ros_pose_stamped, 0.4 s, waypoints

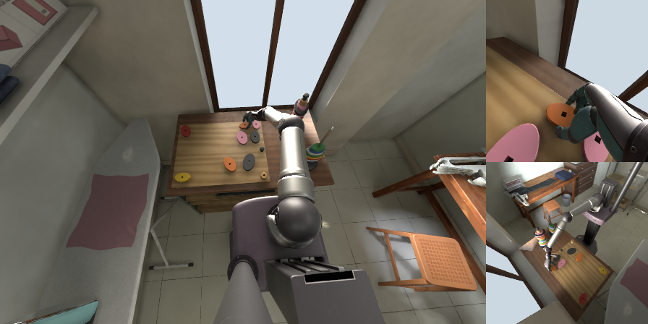R 765 78 823, -11 40 -91, 96 27 0, 30, tips 15 15 124, 15 75 125, 6 44 71, -10 40 63, -21 40 57. Base. Camera 8 149 1713, 46 -3 -89, -7 -100 0
pose: {position: {x: 0.7654, y: 0.0780, z: 0.8228}, orientation: {x: -0.591, y: -0.777, z: -0.129, w: 0.172}}
gripper: {position: 0.0296}
thumb: {thumb_x: 0.0152, thumb_y: 0.0148, thumb_z: 0.1244}
index: {index_x: 0.0150, index_y: 0.0750, index_z: 0.1251}
middle: {middle_x: 0.0064, middle_y: 0.0438, middle_z: 0.0709}
ring: {ring_x: -0.0097, ring_y: 0.0404, ring_z: 0.0631}
little: {little_x: -0.0209, little_y: 0.0396, little_z: 0.0568}
base: {forward: 0.0000, left: 0.0000, turn_left: 0.000}

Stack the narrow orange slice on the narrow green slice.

pose: {position: {x: 0.7613, y: 0.0662, z: 0.8591}, orientation: {x: -0.603, y: -0.768, z: -0.131, w: 0.170}}
gripper: {position: 0.0148}
thumb: {thumb_x: 0.0161, thumb_y: 0.0329, thumb_z: 0.1216}
index: {index_x: 0.0170, index_y: 0.0568, index_z: 0.1218}
middle: {middle_x: 0.0064, middle_y: 0.0439, middle_z: 0.0669}
ring: {ring_x: -0.0096, ring_y: 0.0404, ring_z: 0.0591}
little: {little_x: -0.0210, little_y: 0.0406, little_z: 0.0539}
base: {forward: 0.0000, left: 0.0002, turn_left: 0.000}
